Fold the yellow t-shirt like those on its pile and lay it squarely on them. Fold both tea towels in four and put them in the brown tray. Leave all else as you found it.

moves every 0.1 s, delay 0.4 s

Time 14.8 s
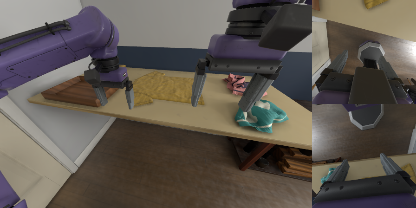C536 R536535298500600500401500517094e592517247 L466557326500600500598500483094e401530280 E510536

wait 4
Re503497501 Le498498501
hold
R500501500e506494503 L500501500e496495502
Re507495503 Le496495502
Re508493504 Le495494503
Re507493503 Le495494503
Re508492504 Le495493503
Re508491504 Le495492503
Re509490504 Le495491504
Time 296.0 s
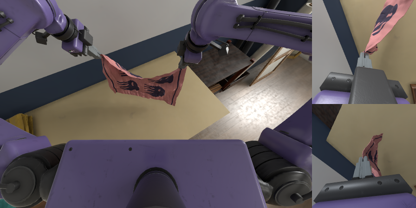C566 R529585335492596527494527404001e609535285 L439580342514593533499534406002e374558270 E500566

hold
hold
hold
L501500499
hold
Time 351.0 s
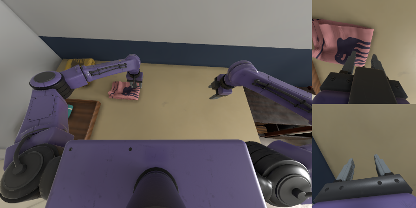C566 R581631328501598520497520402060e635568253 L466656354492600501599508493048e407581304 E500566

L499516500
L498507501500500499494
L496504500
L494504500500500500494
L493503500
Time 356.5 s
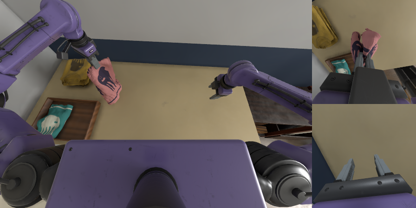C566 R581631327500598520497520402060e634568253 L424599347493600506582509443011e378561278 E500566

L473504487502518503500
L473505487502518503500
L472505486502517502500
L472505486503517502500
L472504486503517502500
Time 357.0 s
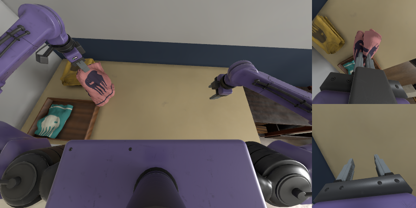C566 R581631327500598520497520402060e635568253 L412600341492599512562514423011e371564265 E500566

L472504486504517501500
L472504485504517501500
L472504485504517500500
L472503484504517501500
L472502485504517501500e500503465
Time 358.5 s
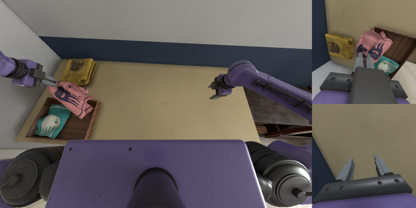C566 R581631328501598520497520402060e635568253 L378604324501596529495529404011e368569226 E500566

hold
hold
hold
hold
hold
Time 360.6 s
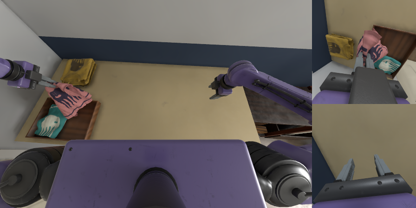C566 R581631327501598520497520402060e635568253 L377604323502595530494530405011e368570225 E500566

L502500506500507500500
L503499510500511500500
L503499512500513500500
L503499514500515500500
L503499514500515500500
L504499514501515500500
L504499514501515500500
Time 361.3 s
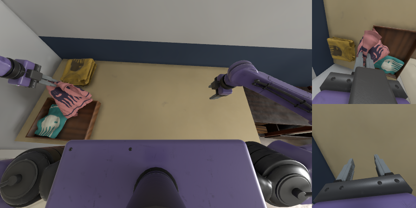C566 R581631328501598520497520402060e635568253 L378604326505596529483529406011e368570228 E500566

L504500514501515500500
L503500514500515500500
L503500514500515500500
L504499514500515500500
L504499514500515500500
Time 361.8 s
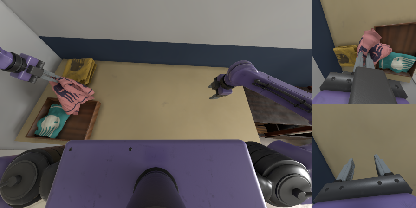C566 R581631327501598520497520402060e635568253 L379604331511596527464530411011e367569234 E500566

L503499514501515500500
L503499514501515500500
L503499514501515500500
L503499512500513500500
L503500510500511500500
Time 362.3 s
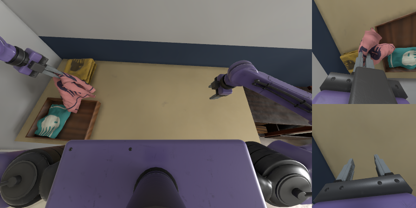C566 R581631327501598520497520402060e635568253 L381604337517596524445529422011e367568241 E500566

L503500507500508500500
L501499505500505500500
L501499503500503500500
hold
hold
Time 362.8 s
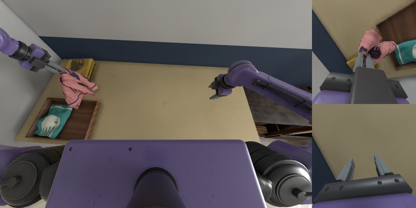C566 R581631327501598520497520402060e635568253 L382604343522596520430530435010e367567249 E500566

hold
hold
hold
hold
L499500493498498501500
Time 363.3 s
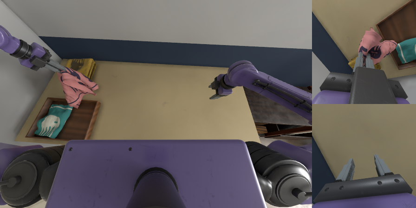C566 R581631327501598520497520402060e635568253 L382604344522596519428530437010e368567251 E500566

L498499485497495503500
L496499475494492505500
L496498469493490506500
L495498466491489506500
L496498465491489506500
L495498465491489506500
L495499465491489507500
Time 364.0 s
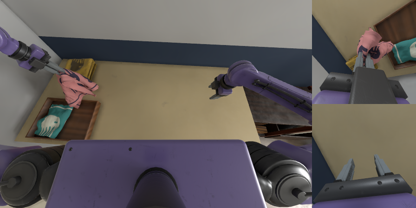C566 R581631327501598520497520402060e635568253 L382603339519597518430526433010e367567248 E500566

L495499465491489507500
L496499464491489507500
L496499464491489506500
L496499464491489506500
L496500464490490505500
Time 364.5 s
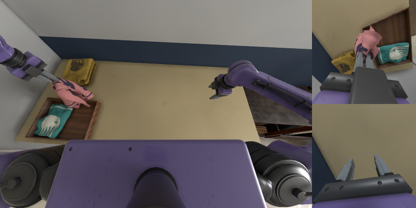C566 R581631327501598520497520402060e635568253 L380603325507599508441511420010e367569240 E500566

L496500463490491504500
Re500501500 L496501463489491503500e503493481
L496501462489492503500
L496501462489492503500
L496500462490492503500
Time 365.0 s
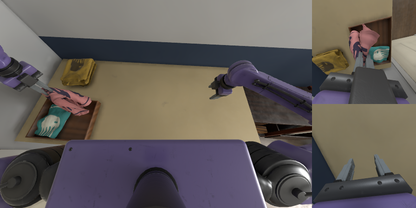C566 R581631328501598520497520402060e635568253 L378602308497600494456494410010e368569230 E500566

L496500462490491503500
L496501462490491503500e508481477
L496501462489492504500e510474477
L496501463490492503500e512471478
L497501467491493503500e512474480
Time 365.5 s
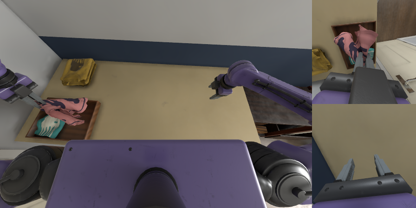C566 R581631327501598520497520402060e635568253 L376603293494598480467480408010e369566223 E500566

L498500473493494502500e511478485
L498501480494496502500
L498501486496497501500
L499500492
L500500496499499500500
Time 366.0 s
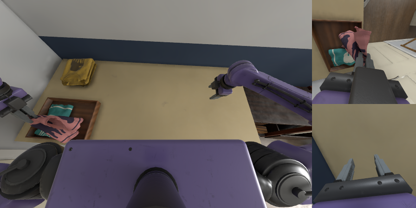C566 R581631328501598520497520402060e634568253 L374603276493593465480464409010e374555212 E500566

hold
hold
hold
hold
hold
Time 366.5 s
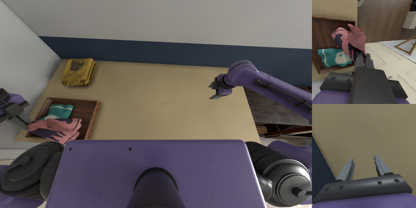C566 R581631327501598520497520402060e635568253 L374603271493591460484459410009e376552210 E500566

hold
hold
hold
hold
hold
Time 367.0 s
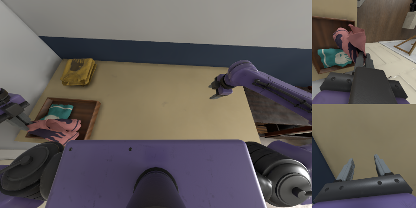C566 R581631327501598520497520402060e635568253 L374603271493591460484459410009e376552210 E500566

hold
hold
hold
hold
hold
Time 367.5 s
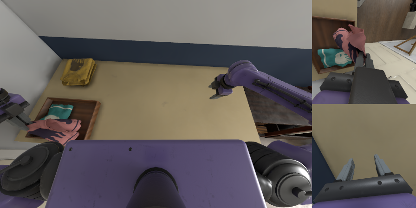C566 R581631327501598520497520402060e635568253 L374603271493591460484459410009e376552210 E500566

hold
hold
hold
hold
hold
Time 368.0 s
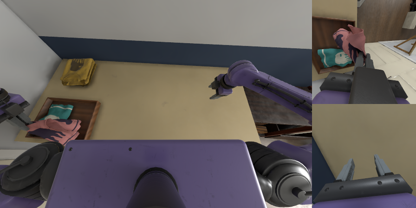C566 R581631327501598520497520402060e635568253 L374603271493591460484459410009e376552210 E500566

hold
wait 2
L499499494500499500500
L499499487499499500500
L498499478499498500500
L498499472498498500500
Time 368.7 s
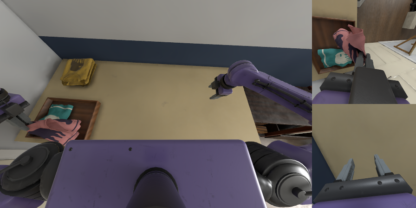C566 R581631327501598520497520402060e635568253 L374603271493591460484459410009e376552210 E500566

L498500468498497501500
L498502465498497501500
L497506464498496501500
L497510464498496500500
L497515470497496500500
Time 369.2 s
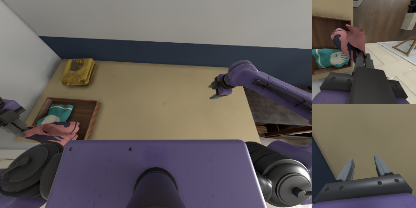C566 R581631327501598520497520402060e635568253 L373603264494591459486458410009e379552204 E500566

L498519479496496500500
L499522497496497500500
L500523513496498500500
L500519526
L500513531498500501500
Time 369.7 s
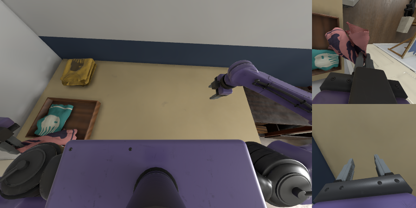C566 R581631328500598520497520402060e634568253 L372608249496589455492454411009e388554191 E500566

L501506533498500501500
L502501534498500501500
L503498534498500500500
L503497534498500500500
L502499534498500500500
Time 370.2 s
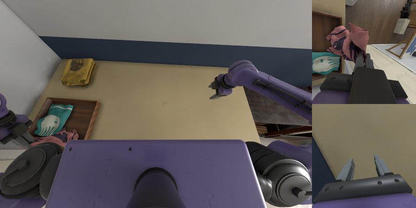C566 R581631327501598520497520402060e635568252 L372615256497587451494450413009e381556199 E500566

L502502533498500500500
L502507532497500500500
L502511531497500500500
L502515530497500501500
L502518529497500501500
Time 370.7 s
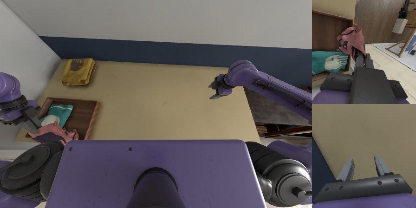C566 R581631327501598520497520402060e635568253 L373615271496585448494447415009e373554215 E500566

L502520528
L502522527498500500500
L502522527
L502523526
L501523525501501500500
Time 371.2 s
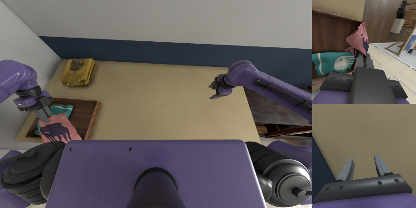C566 R581631327501598520497520402060e635568253 L374621285496582443494443418009e368561235 E500566

L501523524
L501523523
L502524523502500501500
L502525523503500501500
L502525522504500500500
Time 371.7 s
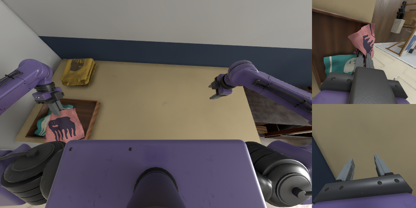C566 R581631327501598520497520402060e635568253 L374630295496581442494442419009e367568244 E500566

L501525521505500500500
L501526520505500500500
L502526520506500500500
L502527521506500499500
L502526521507500499500
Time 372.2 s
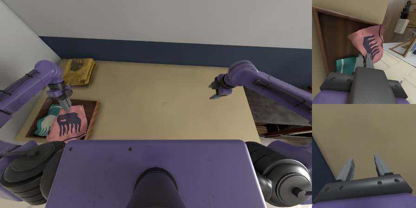C566 R581631327501598520497520402060e635568253 L375642306496583445494445417009e369577255 E500566

L501526520507500500500
L501523518508500500500
L501519515508500500500
L501513511508500499500
L501510508506500500500
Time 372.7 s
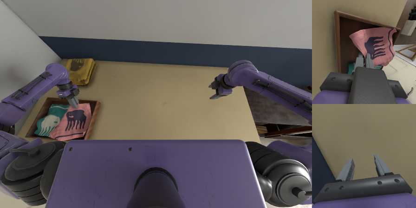C566 R581631327501598520497520402060e635568253 L375652314497587451494451413009e371581260 E500566

L501506504504500500500
hold
hold
hold
L499503501505500499500
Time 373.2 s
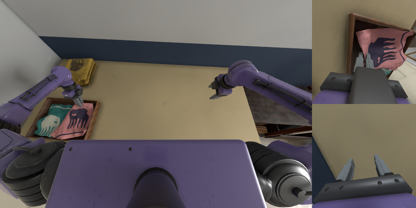C566 R581631328501598520497520402060e635568253 L376659320497592460493460408009e372584262 E500566

L499507503510500499500
L498510503514500499500
L499511503514500499510
L499507501510500499503
L500504499505500499512
L500501497502500500500
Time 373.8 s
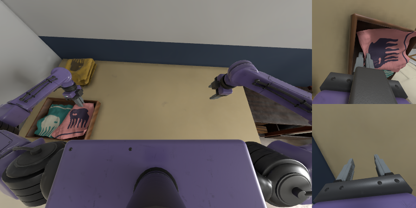C566 R581631327501598520497520402060e634568253 L376661320498594465493465406009e371583260 E500566

L499499497
L500493498501500500500
L500487500
L500482501501500500500
L500479501502500500509
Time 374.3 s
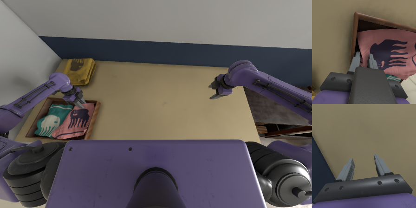C566 R581631327501598520497520402060e635568253 L375664320498598478493478403025e369580254 E500566

L500468498507500499500
L500458493511499499504
L500462487511493500500
L501474482507487500504e499469471
L501487481504483500500e501472479
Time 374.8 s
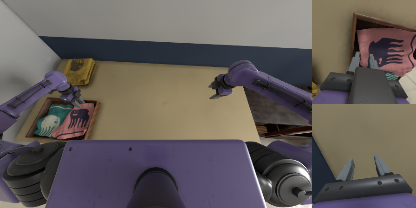C566 R581631327501598520497520402060e635568253 L375658320498598480493480402035e368577253 E500566

L500491481502482500505e502474482
L500492482502482501500e503476482
L501491481502481501504e504478481
L501492481503481500500e505479481
L501492480503481500505e506480480
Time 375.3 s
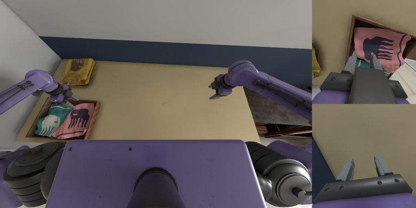C566 R581631328501598520497520402060e634568253 L375645314500600492507493401048e367562239 E500566

L500493482503482500500
L501494482502482501504
L501495482502482501500
L501495482502481500503
L500495483503481500500
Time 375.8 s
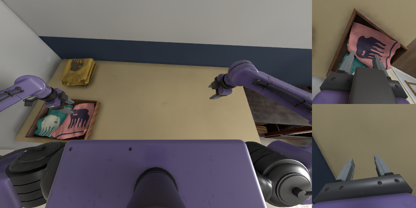C566 R581631328501598520497520402060e634568253 L376642307500600496532496405057e369554232 E500566

L501496483502481499503
L501498483502482499500
L501499484502481498503
L501500484502481498500
L501500485502481498503
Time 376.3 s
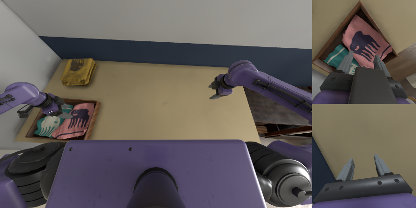C566 R581631328501598520497520402060e634568253 L376639299500600500557500418064e372547224 E500566

L501501484502482499500
L500501485502482499503
L501502485502482499500
L501503485502481499503
L501503486502481499500
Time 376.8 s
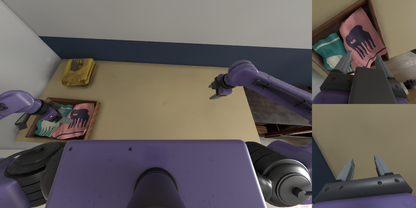C566 R581631327501598520497520402060e635568253 L377639292502600504577501437073e376541218 E500566

L501503485502481498503
L501503486502482498500e509489494
L501504486502482498503
L501504486502482499500
L501505486502482499500
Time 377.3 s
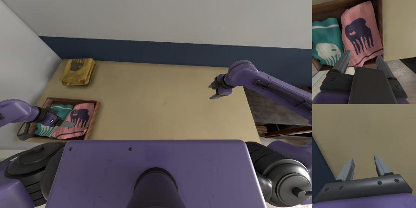C566 R581631328501598520497520402060e635568253 L377640285501600508593502463082e381536212 E500566

L500503490501488499500
hold
L500500499
hold
hold
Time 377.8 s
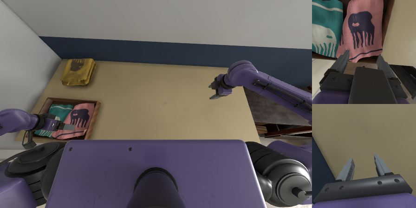C566 R581631327501598520497520402060e634568253 L378642279501599512599500490085e385533210 E500566

hold
L517509500496500495473
L534519500492500489460
L548526501489501484460
L548527501489501483484
L534525501493501488500
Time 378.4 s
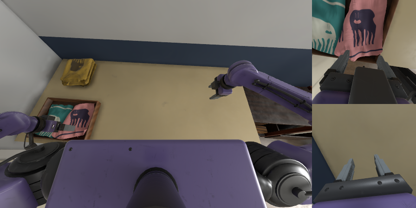C566 R581631327501598520497520402060e635568253 L378642279501599512600499492085e385533209 E500566

L518523499
L505521499499500498500
L500519500
L495514500
L489508501
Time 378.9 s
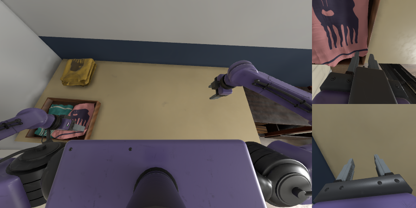C566 R581631327501598520497520402060e635568252 L395653279521598499597479493030e375541220 E500566

L485502500
L484501500
L488503500
L493507500
L498510500
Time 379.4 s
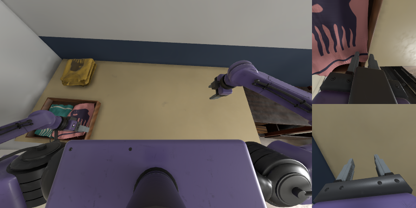C566 R581631327501598520497520402060e635568253 L394659279522597498597478493030e373545223 E500566

L500510500500500500490
L503507500500500500490
L506502499500500501490
L507499499500500501490
L507497500500500500495
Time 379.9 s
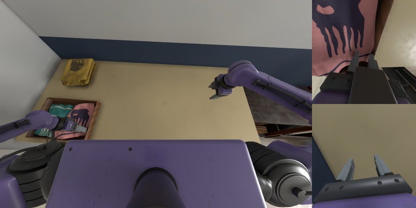C566 R581631327501598520497520402060e635568253 L389662279522597498597478493025e372547224 E500566

L504498500500500500495
L502497500
L500487500
L498476500
L498477500
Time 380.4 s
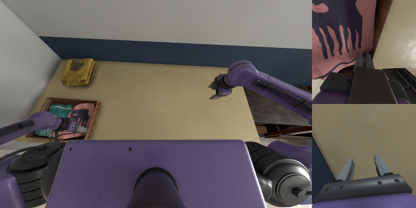C566 R581631328501598520497520402060e634568253 L392662279522598498597478493000e372547224 E500566

hold
hold
L500500501
Le500497503
hold
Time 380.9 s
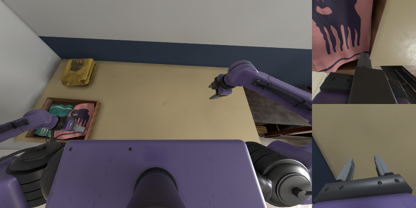C566 R581631327501598520497520402060e635568253 L391656279521598498597479493000e374543221 E500566

hold
hold
L500500499499493501506
L499500499498487502508
L499499498498481503500
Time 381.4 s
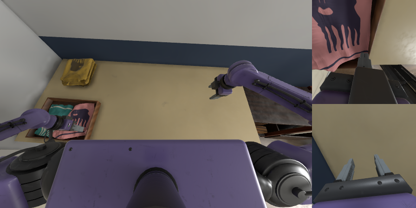C566 R581631327501598520497520402060e635568253 L392656279522598498597478493000e375542221 E500566

L499498498497480503503
L499498498497480503500
L499499499497480503503
L499499499497480503500
L499499499497480503500
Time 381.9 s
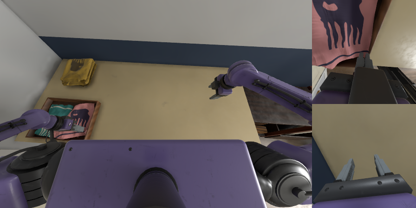C566 R581631327501598520497520402060e635568253 L391656279520598499598480505006e375541221 E500566

L499499498497480503500
L499499498498480504505
L499499498498480504500
L499499498497480504503
L499499498497481503500
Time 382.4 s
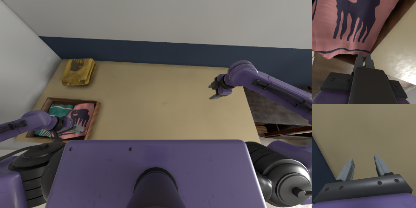C566 R581631327501598520497520402060e635568253 L391655278516599500593485535011e376538222 E500566

L499499498497481503503e502493507
L499499498497480503500
L499498498497480503500
L499498498497480503500
L499498497497480503505
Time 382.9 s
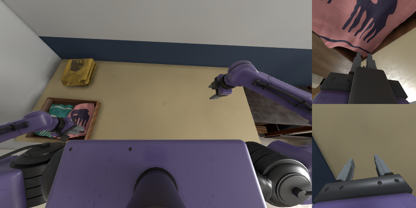C566 R581631328501598520497520402060e634568253 L390655277510599500579492561019e377536224 E500566

L499499497497480503500
L499499497497480504503
L499499498497481504500
L499499498498480503503
L499499498498480503500
